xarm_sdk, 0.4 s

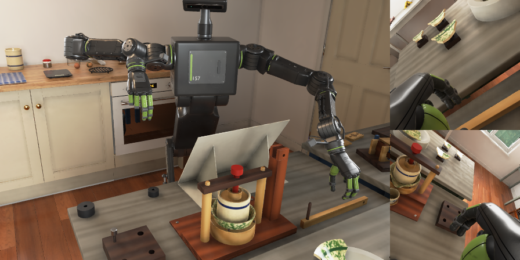R 416 -283 1102, -1 -1 -100, 99 13 -1, 50, tips 15 14 124, 24 79 125, 6 79 126, -10 40 66, -21 39 59. L 609 374 855, 1 -1 -100, -95 -32 0, 38, tips 15 -20 125, 23 -73 125, 6 -74 125, -10 -40 66, -21 -39 60. Base. Camera 1516 -327 1483, -91 18 -37, 18 98 3
right.set_servo_cartesian([416.0, -282.7, 1101.6, -179.2, 0.4, 97.5])
right.set_gripper_position(441)
right.move_thumb(15.1, 14.4, 124.5)
right.move_index(23.5, 79.3, 125.3)
right.move_middle(5.8, 79.1, 125.7)
right.move_ring(-9.7, 40.2, 65.7)
right.move_little(-21.2, 39.1, 59.2)
left.set_servo_cartesian([609.0, 373.7, 855.0, -179.8, -0.7, -71.6])
left.set_gripper_position(337)
left.move_thumb(15.0, -20.3, 124.6)
left.move_index(23.5, -73.1, 125.2)
left.move_middle(6.3, -73.6, 125.3)
left.move_ring(-9.7, -39.8, 66.3)
left.move_little(-21.2, -38.8, 59.7)
base.move(0.0, 0.0, 0.0)

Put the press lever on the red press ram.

right.set_gripper_position(445)
right.move_thumb(15.0, 14.0, 124.4)
right.move_index(24.4, 79.9, 125.3)
right.move_middle(5.8, 79.0, 125.7)
right.move_ring(-9.9, 40.5, 65.8)
right.move_little(-21.0, 39.1, 59.2)
left.set_servo_cartesian([608.7, 375.8, 836.8, -180.0, -0.5, -71.6])
left.set_gripper_position(338)
left.move_thumb(15.1, -20.1, 123.9)
left.move_index(23.5, -73.3, 125.2)
left.move_middle(6.2, -73.3, 125.6)
left.move_ring(-9.8, -39.9, 66.6)
left.move_little(-20.9, -38.8, 59.9)
base.move(0.1, 0.0, 0.0)
